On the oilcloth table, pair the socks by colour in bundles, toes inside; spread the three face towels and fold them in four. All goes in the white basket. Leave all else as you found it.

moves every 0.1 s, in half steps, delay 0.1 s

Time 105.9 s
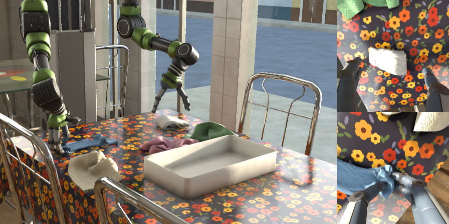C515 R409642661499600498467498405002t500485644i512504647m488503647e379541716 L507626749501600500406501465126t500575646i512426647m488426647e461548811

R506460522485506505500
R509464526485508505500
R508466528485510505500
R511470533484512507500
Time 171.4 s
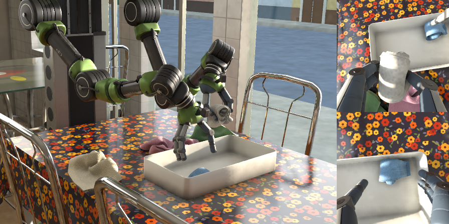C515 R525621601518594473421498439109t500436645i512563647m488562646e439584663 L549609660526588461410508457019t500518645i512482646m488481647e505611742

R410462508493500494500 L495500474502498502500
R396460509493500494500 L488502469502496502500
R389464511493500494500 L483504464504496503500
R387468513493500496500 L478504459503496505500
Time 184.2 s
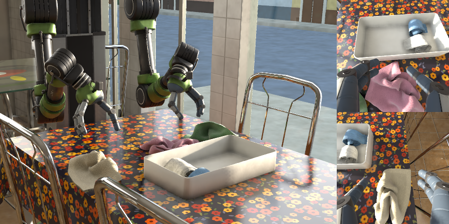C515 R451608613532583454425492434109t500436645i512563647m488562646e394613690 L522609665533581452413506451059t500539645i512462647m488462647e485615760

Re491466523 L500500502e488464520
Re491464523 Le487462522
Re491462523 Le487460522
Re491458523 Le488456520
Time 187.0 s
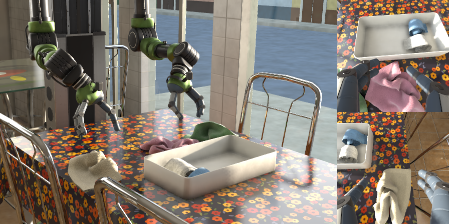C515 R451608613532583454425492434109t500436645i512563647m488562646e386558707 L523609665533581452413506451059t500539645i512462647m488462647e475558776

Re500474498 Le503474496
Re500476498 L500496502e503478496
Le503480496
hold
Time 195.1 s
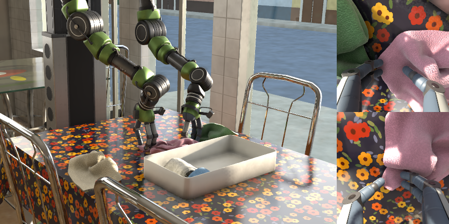C515 R482643682500600500561499421033t500474645i512524646m488524647e428537696 L526643692500600501451501413040t500529645i512471646m488471646e484550766

Rm500495500 Li500505500m500505500
Rt500505500i500495500m500494500 Lt500495500i500505500m500505500
Rt500506500i500494500m500495500 Lt500495500i500505500
R493500505t500506500m500494500 Li500505500m500505500
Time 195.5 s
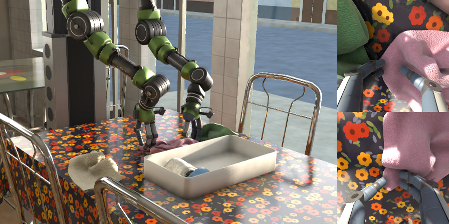C515 R482643682500600499561499421024t500479646i512520647m488519647e428537696 L526643692500600501451501413031t500524645i512476646m488474646e484550766

Rt500506500i500495500m500494500 L496502501498500500500t500495500i500505500
R493502505t500506500i500495500m500494500 Lt500495500i500505500m500504500
Rt500506500i500495500m500494500 Li500505500m500504500
Rt500506500i500495500m500494500 L498504502t500495500i500505500m500504500
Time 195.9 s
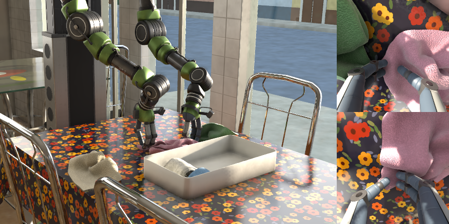C515 R482643682500600500561500421009t500487646i512514646m488512647e428537696 L526643692500600500451500413020t500517645i512482647m488478646e484550767

Rt500506499i500495500m500494499 Lt500495500i500505500
Rt500506499i500495500m500494499 L498502502t500495500i500505500m500504501
Rt500506499i500495500m500494499 Lt500495500i500505500
Ri500495500m500494500 Lt500495500i500506500m500504501
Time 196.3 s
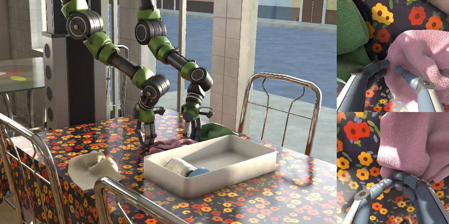C515 R482643682500600500561500421001t500492646i512510647m488509647e428537696 L526643692500600500451500413013t500513646i512485647m488481646e484550767

Rt500506500i500495500m500493499 Lt500495500i500506500m500505500
R495504503i500495500m500497499 Lt500494499i500506499m500505500
R495504503i500495500 Lt500494499i500507499m500505500
R495502503t500501499i500494500 Lt500493499i500507499m500504500
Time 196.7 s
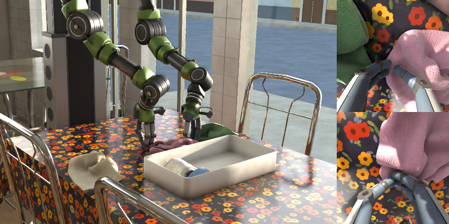C515 R482643682500600500561500421000t500495647i512507647m488508648e428537696 L526643692500600500451500413006t500510646i512489647m488485646e484550767

Rt500504498i500498499m500496498 Lt500498499i500502499m500505500
Rt500514493i500491495m500488495 Lt500496498i500504498m500501500
Rt500523487i500484491m500481491 Lt500486493i500512495m500508497
R496502501500500500500t500528482i500479488m500477488 Lt500477487i500520491m500516493
Rt500525483 Lt500471483i500525488m500521491
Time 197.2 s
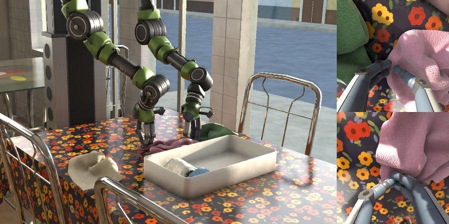C515 R482643682500600500561500421000t500500644i512504646m488504646e428537696 L526643692500600500451500413003t500508646i512490647m488487646e484550767

R496502501 Lt500472483
Rt500521486i500482490
Lm500518492
R497502504
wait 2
L498504502
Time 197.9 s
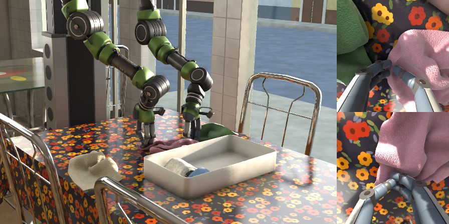C515 R482643682500600500561500421000t500502643i512502645m488502645e428537696 L526643692500600500451500413001t500508646i512490647m488489645e484550767

R496502501
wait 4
L496502501
hold
hold
Rt500520486m500483490 L498502502
R495498503t500506494i500495496m500495496 L497500504
R495494503t500483502i500520502m500519502 L497498504500502500500
R495492503t500463503i500536502m500534502 L497494504
R498488502t500459503i500536502m500534502 L497492504
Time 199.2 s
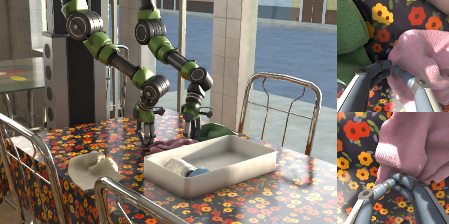C515 R482643682500600500561500421000t500499642i512505644m488505645e427538696 L526643692500600500451500413001t500508646i512490647m488489645e483550767

R498488502i500533499m500533499 L497492504
R498486502i500523498m500524497 L498490502
R497486504i500510499m500508499 L498490502
R498486502i500498500m500498500 L498490502
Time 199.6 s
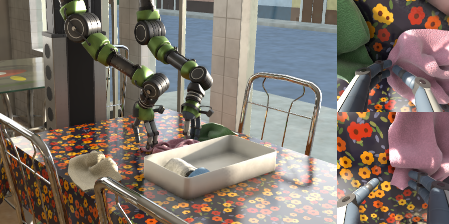C515 R482641682500600500561500421068t500460645i512545646m488544646e425539697 L525642692500600500450500413001t500508646i512490647m488489645e483550768

R498488502i500493501m500494501 L498490502
R498488502m500495501 L500490502
R498488502 L500490502
R495486503 L500490502
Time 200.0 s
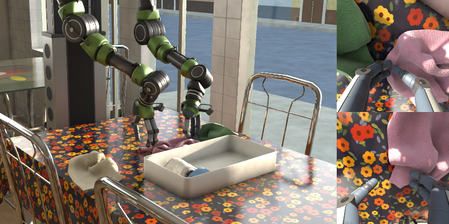C515 R482639682500600500561500421067t500458645i512542646m488542646e423540698 L526640692500600500450500413001t500508646i512490647m488489645e482550768

R495486503 L498490502
R495488503 L498490502
R498488502 L498490502
R498488502 L500490502
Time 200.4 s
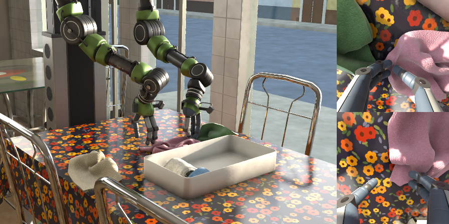C515 R481637683500600500561500421066t500458645i512541647m488541647e421541699 L526639693500600500450500413001t500508646i512490647m488489645e482550769

R498486502 L500490502
R496488501 L500490502
R496488501 L498490500
R496492501 L498490500
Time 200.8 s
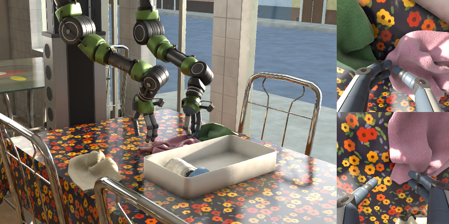C515 R481635683500600500561500421066t500458645i512541647m488541647e420542700 L526637693500600500450500413001t500508646i512490647m488489645e481550769

R498494502
R498496502
hold
hold
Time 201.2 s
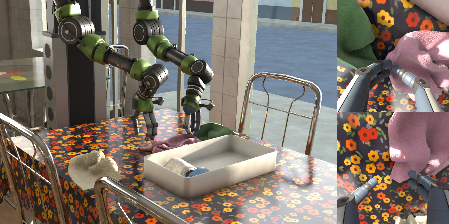C515 R481634683500600500561500421066t500458645i512541647m488541647e419542700 L526636693500600500450500413001t500508646i512490647m488489645e481550770

hold
R498498498500496500500t500505500i500495500m500495500
R499498494500490500500
R501500488500482500500t500505500i500495500m500495500
R501502484502476500500t500501500i500499500m500499500
R504504482502474500500t500506499i500495499m500495499
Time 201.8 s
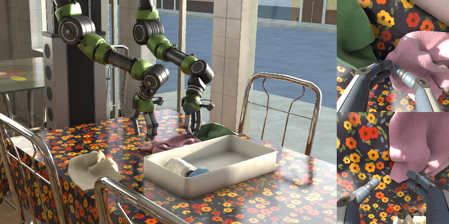C515 R481634682500600500565500424057t500463645i512537647m488537647e420542700 L526636693500600500450500413001t500508646i512490647m488489645e481550770

R504504480500472500500t500502500i500497500m500498500
R504508482500472500500t500506500i500496500m500495500
R506512483500472500500t500499500i500500501m500500501
R504520489500476500500t500499500
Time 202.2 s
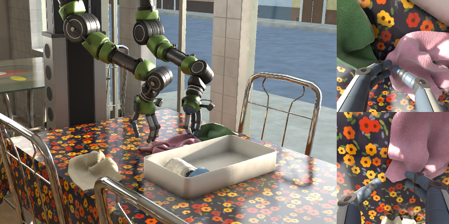C515 R482635678500600501577501436050t500466645i512534646m488534647e425539697 L526636693500600500450500413001t500508646i512490647m488489645e481550770

R506528491498482500500i500501500m500501500
R505534497498488500500
R504530499
R502522500499496496500
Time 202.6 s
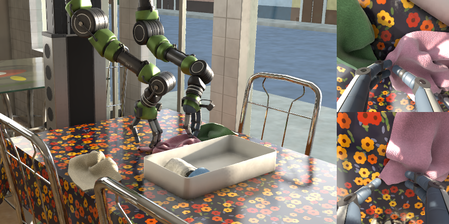C515 R483640677500600500584501445051t500466645i512534647m488533647e434533694 L526636693500600500450500413001t500508646i512490647m488489645e481550770

R498516502
R495510503499498496500 L498498502
Rm500501500
Ri500502501
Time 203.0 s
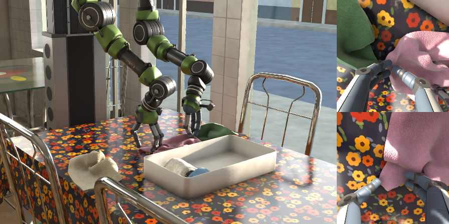C515 R484643676502600500585498447050t500466645i512533646m488533647e439528692 L526636693500600500450500413001t500508646i512490647m488489645e481550770

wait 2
Ri500503502
Rm500502500
hold
R493498505i500504502
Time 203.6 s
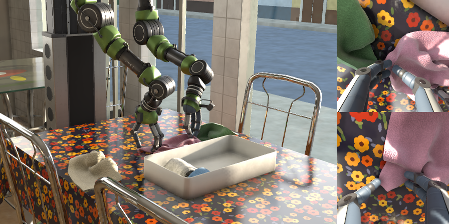C515 R485643676503600499585497447050t500466645i512532646m488533647e438530692 L526636693500600500450500413001t500508646i512490647m488489645e481550770

Rm500502500
R493498503i500505502
Rm500502500
hold
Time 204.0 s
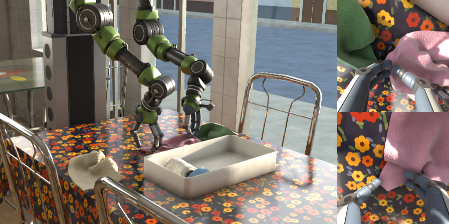C515 R484643676503600499585497447051t500466645i512533647m488534646e437530693 L526636693500600500450500413001t500508646i512490647m488489645e481550770

hold
Rt500504500i500496500m500496500
Ri500495500
R493498503t500504500i500495500m500495500
Rt500504500i500495500m500495500
R491500504t500504500i500495500m500495500
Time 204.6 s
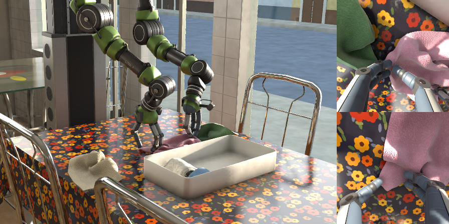C515 R485643676503600499585497447045t500469645i512531647m488531646e437531693 L526636693500600500450500413001t500508646i512490647m488489645e481550770

Rt500504500i500495500m500495500
Rt500504500i500495500m500495500
Rt500504500i500495500m500495500
R493502503t500504500i500495500m500495500
